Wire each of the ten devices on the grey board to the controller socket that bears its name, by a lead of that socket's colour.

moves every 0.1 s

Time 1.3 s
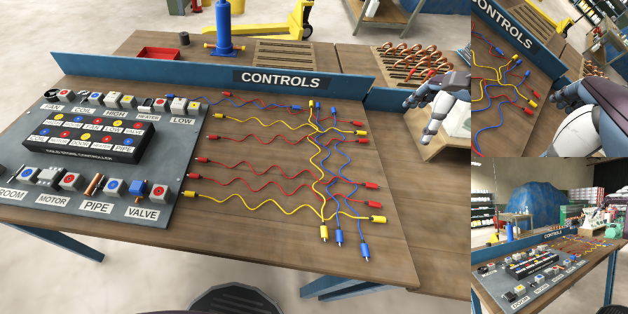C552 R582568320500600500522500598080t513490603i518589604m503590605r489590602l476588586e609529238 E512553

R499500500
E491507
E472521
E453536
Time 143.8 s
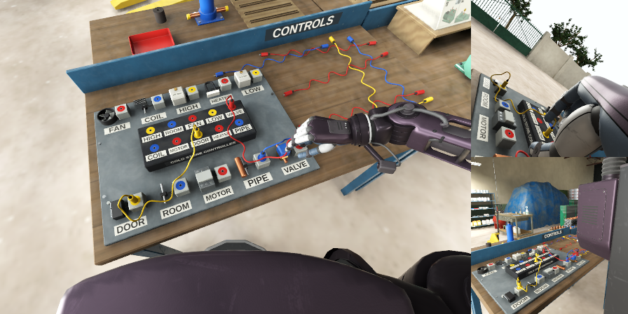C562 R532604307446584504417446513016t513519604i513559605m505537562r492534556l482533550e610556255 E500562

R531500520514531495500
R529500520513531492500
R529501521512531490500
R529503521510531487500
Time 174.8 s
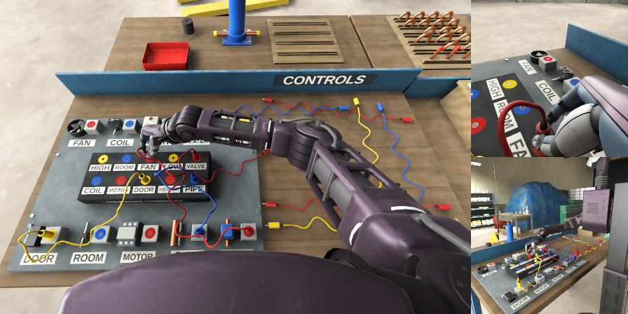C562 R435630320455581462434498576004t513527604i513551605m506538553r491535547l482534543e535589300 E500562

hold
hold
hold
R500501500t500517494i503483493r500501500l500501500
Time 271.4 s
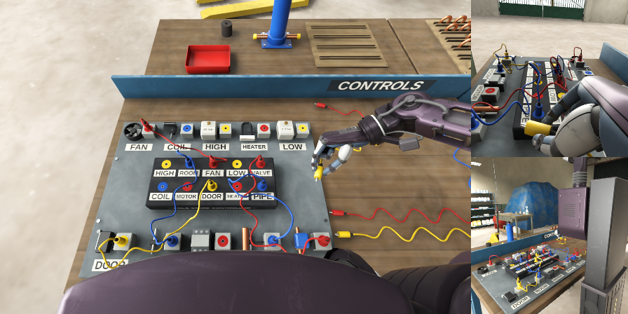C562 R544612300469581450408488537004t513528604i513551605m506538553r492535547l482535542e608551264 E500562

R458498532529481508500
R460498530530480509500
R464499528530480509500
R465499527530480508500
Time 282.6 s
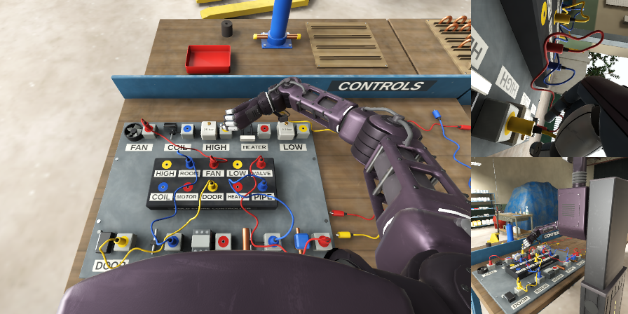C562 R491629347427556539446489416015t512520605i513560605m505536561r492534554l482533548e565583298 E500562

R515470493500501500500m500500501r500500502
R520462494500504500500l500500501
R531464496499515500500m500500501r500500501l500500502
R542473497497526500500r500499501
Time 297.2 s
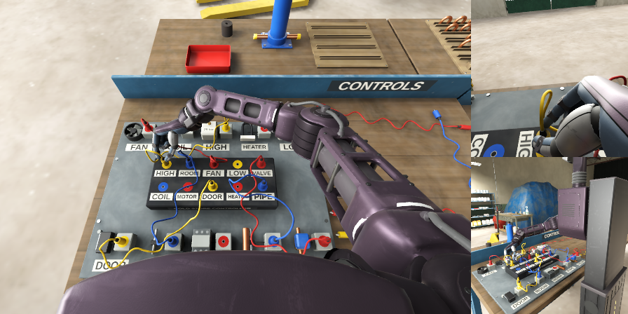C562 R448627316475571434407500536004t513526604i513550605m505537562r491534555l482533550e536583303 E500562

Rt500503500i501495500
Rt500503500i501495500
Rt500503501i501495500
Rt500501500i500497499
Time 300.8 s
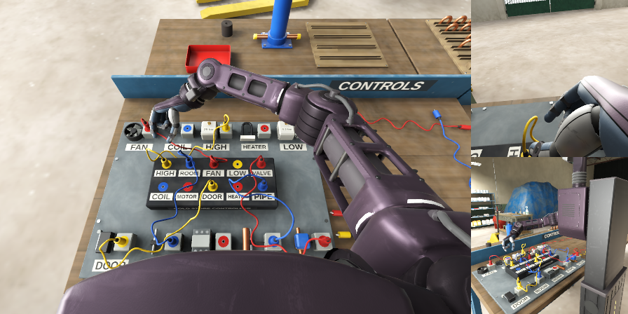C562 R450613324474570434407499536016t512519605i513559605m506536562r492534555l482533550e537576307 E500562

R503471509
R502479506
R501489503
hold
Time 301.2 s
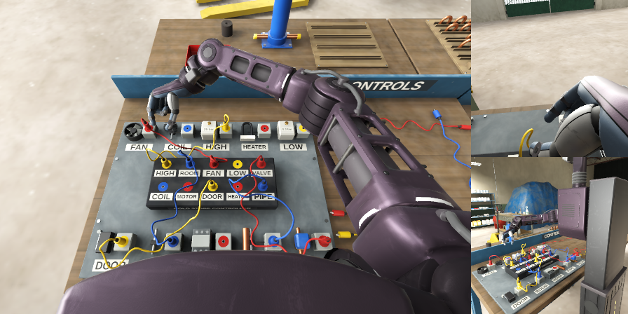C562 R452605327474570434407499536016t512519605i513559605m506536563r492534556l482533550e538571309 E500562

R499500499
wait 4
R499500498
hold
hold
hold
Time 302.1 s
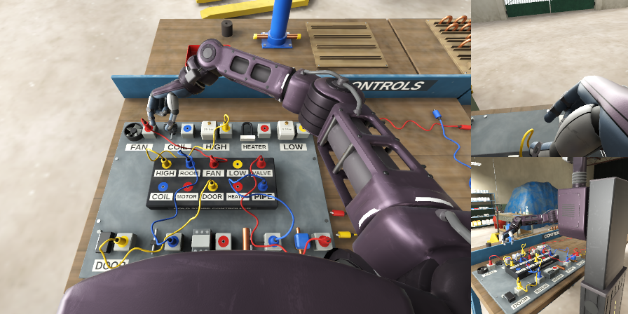C562 R451605327474570434407499536016t512519605i513559605m506536563r492534556l482533550e538571309 E500562

B499499496
B495494484
B490489467
B485484450
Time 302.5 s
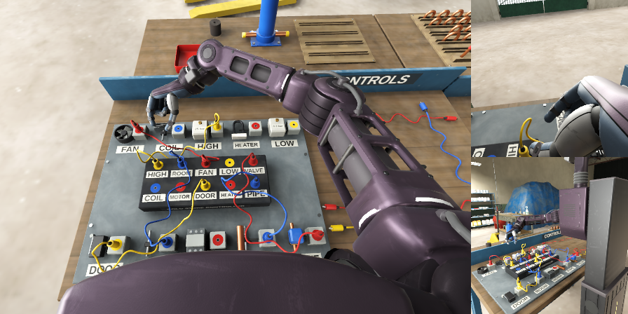C562 R452606326474570434407499536016t512519605i513559605m506536563r492534556l482533550e536571309 E500562

B481480438
B479477432
B480478433
B481480437
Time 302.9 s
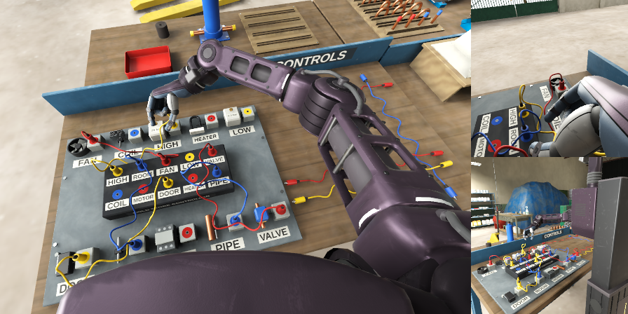C562 R451605327473570434407499536016t512519605i513559605m506536563r492534556l482533550e534571311 E500562

B484483446
B488487460
B493493477
hold
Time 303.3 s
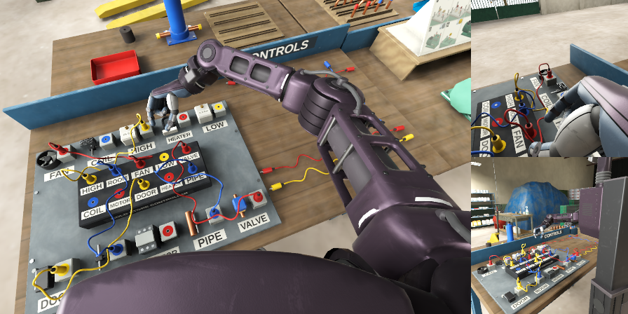C562 R451605327473570434407499536016t512519605i513559605m506536563r492534556l482533550e536571309 E500562

hold
hold
hold
hold
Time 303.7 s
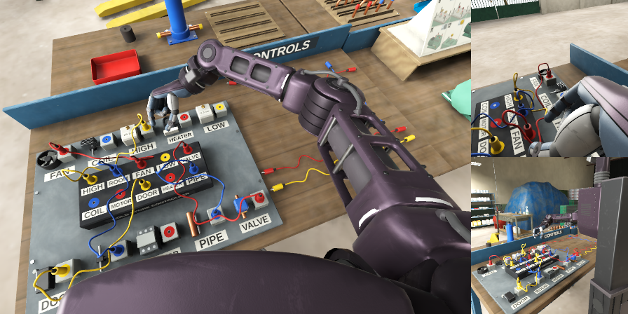C562 R451605327474570434407499536016t512519605i513559605m506536563r492534556l482533550e538571308 E500562

hold
hold
hold
R508499500
R519498501
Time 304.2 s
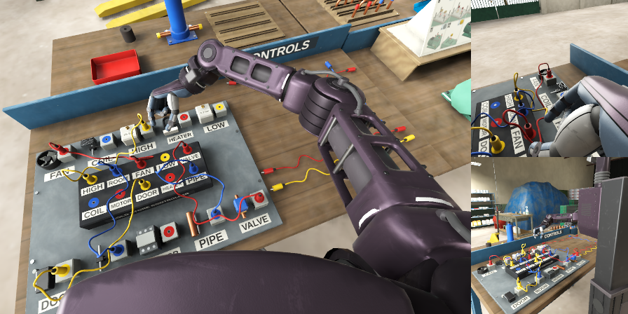C562 R453605327474570434407499536016t513519605i513559605m506536563r492534556l482533550e539571308 E500562

R533497504502501498500
R543496505504503495500
R555496506507504492500e550484496
R563497507509505490500e555479492
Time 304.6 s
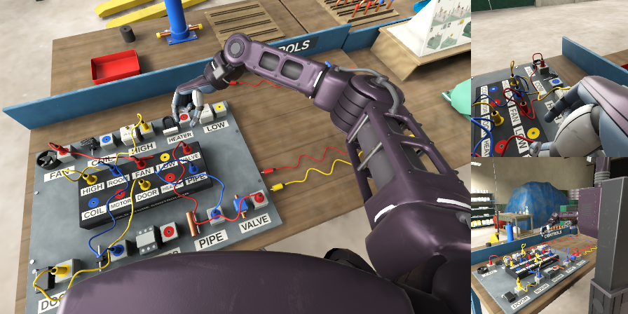C562 R470604329476575439408503540016t512519605i513559605m506536563r492534556l482533550e555568307 E500562

R567498507511506488500e555477487
R567498507512507486500
R567498507513507485500
R569498508514508484500
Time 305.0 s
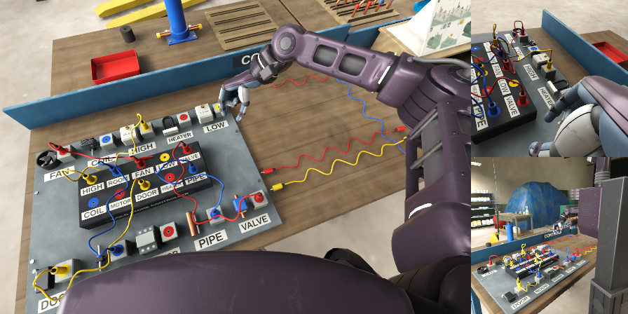C562 R498604333486588455414512550016t513519605i513559605m506536563r492534556l482533550e576559300 E500562

R568498507515509483500e541477474
R568498507515509482500e537479472
R568499507516509481500e534481470
R567499508516509481500
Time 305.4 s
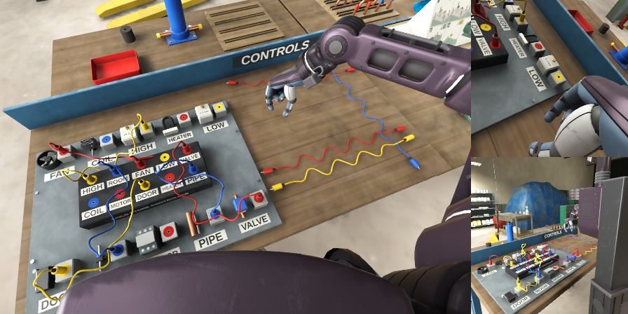C562 R528604336504597476426519564016t512519605i513559605m506536563r492534556l482533550e592550288 E500562

R567499508517510481500
R567500508517510481500
R566503507516510481500
R565505507516510481500
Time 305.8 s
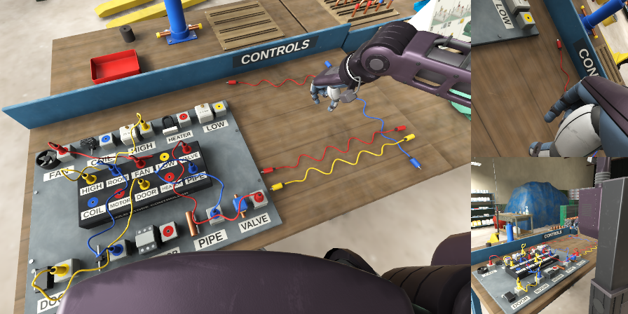C562 R557604340528596496442520579016t512519605i513559605m506536563r492534556l482533550e602548275 E500562

R563510508516509481500
R561514508515509482500e512504476
R558520507514508484500e508507481
R555523507513508485500e506508485
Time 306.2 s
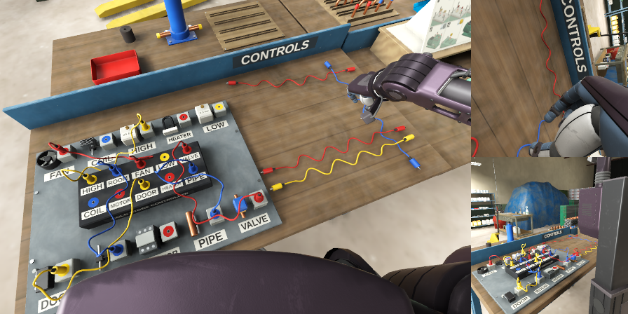C562 R584610344551585511457515589016t513519605i513559605m506536563r492534556l482533550e607551265 E500562

R553528507512507486500
R552530507512507487500
R550532507511506488500
R549532507510505489500
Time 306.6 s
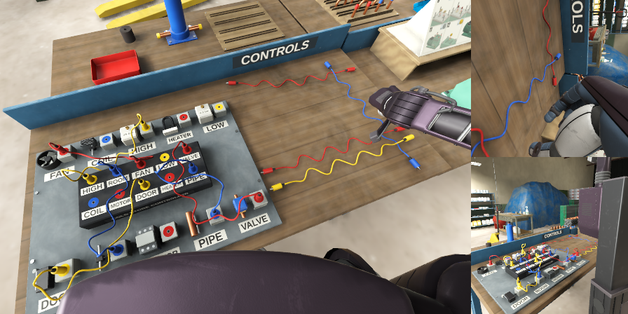C562 R606621347567572517468507595016t513519605i513559605m506536563r492534556l482533550e608556262 E500562

R548531507508505490500
R546530506507504491500
R537525505505503494500
R528519504503501497500
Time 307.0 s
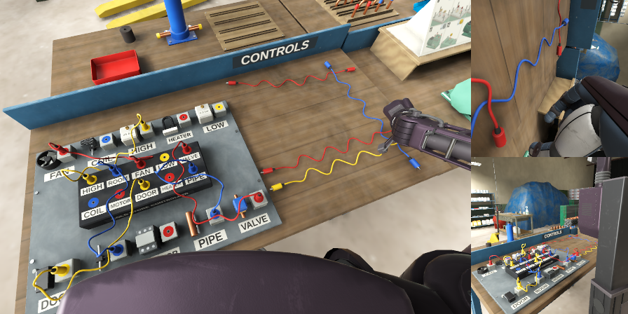C562 R625632349577561520474501597016t513519605i513559605m506536563r492534556l482533550e605564265 E500562

R518512503
R510507501
hold
R500500500
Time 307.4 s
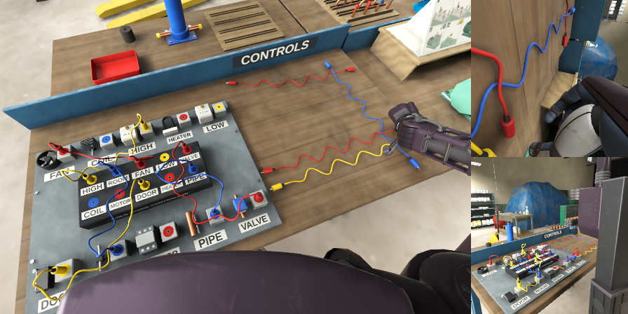C562 R631636350577560520474500597016t513519605i513559605m506536563r492534556l482533550e604566266 E500562

hold
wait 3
R498499500
Re499498505
hold
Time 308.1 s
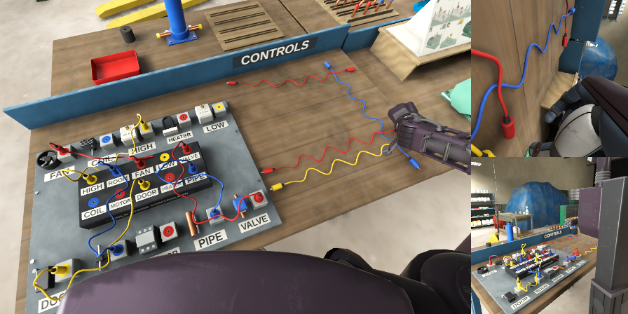C562 R631636350577560520474500597016t513519605i513559605m506536563r492534556l482533550e604566267 E500562

hold
R499499500
hold
R500503500
R502511500500501502500
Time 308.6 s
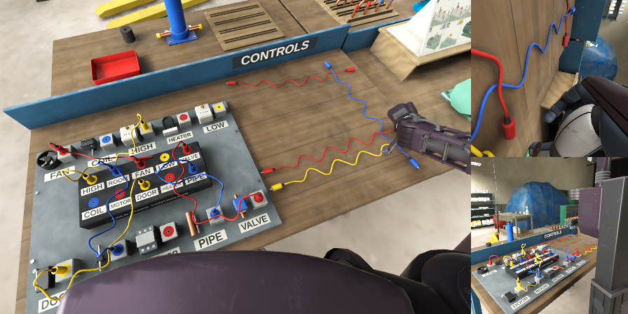C562 R631637350577561520475500597016t513519605i513559605m506536563r492534556l482533550e604566267 E500562

R504518500
R505521501499500503500
R504520501
R503515501500500501500
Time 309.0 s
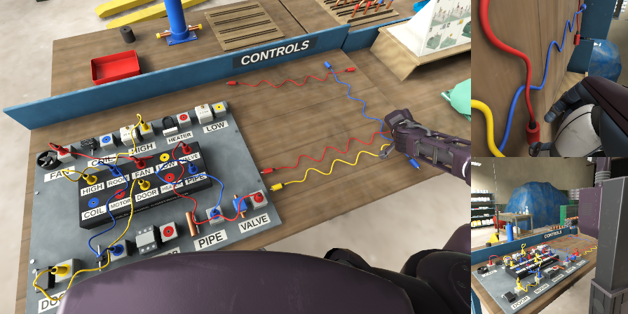C562 R634646351575563519475500597016t513519605i513559605m506536563r492534556l482533550e600571270 E500562

R502510500
R500505499
hold
hold
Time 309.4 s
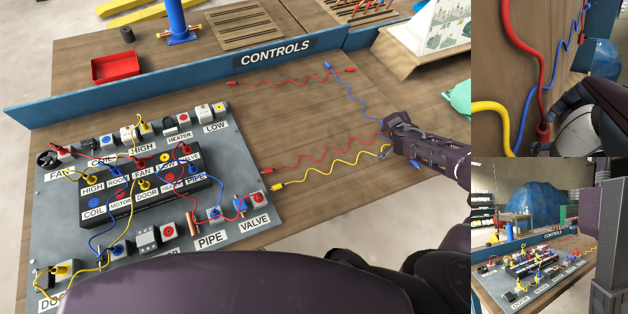C562 R634648351575563519475500597016t513519605i513559605m506536563r492534556l482533550e599574271 E500562

Rt500506500i500496500
hold
Rt500506500i500496500
Rt500505500i500495500
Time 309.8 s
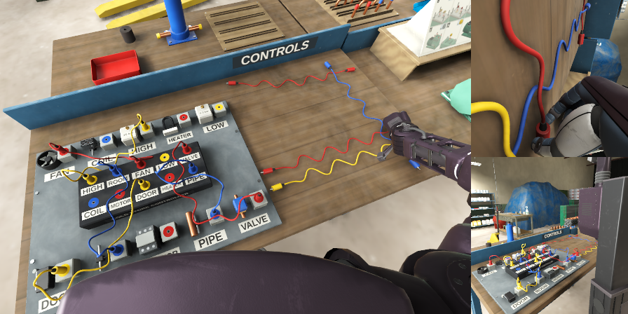C562 R634648351575563519475500597008t513525605i513555605m506536563r492534556l482533550e599574271 E500562

Rt500505500
Rt500505500i500495500
Rt500502499i500498499
Rt501506498i501494498m500500499r500500499l500500499
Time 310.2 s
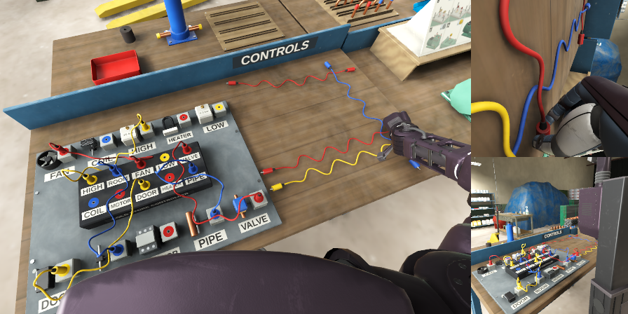C562 R634648351575563519475500597005t513527605i513553605m506537563r492534556l482533550e599574271 E500562

Rt501510496i502490496m500500497r500500497l500500498
Rt501513496i502489497
R499494500t501512496i502489497m500500497l501500498
R499486499m500500497r500500498l501500498
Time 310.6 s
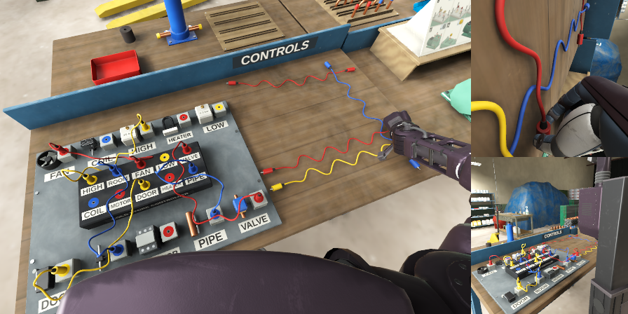C562 R634647351575563519475500597003t513529604i513552605m506537559r492534553l482533548e599574271 E500562

R496478498r500500498
R492472496m500500497r500500498l500500498
R489472495
R489478494m500500497r500500498l500500498
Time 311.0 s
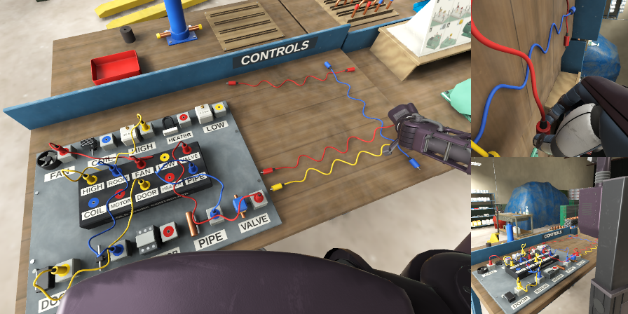C562 R631636350575563519475500597003t513529604i514552605m506537556r492533551l482533546e604566267 E500562

R492486496
R496494498
Rm500501498r500501498l500501499
hold
hold
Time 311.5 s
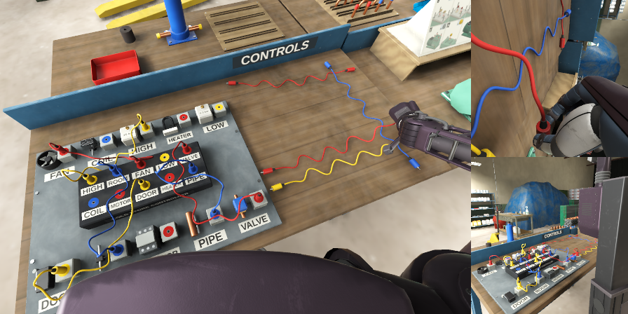C562 R629634349575563519475500597003t513529604i514552605m506538553r492534548l482534544e605564265 E500562

R495491498
R491482496r499501499l500501499
R484472492499499502500
R476465489497498504500
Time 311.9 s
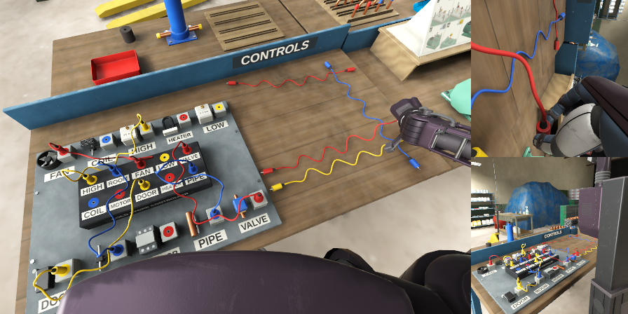C562 R626628347574564519475500597003t513529604i514552605m506538553r492535547l482535543e607560262 E500562

R465463483494496506500
R454466479493495507500
R444474474492494509500
R439483472490493510500
